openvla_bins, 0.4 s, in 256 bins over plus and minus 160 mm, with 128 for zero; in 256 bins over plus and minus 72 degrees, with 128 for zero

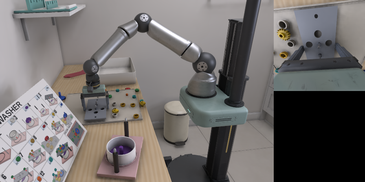R -215 87 1111, 3 91 42, -99 8 -10, 110. Base. Camera 1372, -3 -91 -42

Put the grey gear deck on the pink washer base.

128 128 128 128 128 128 216 128 128 128
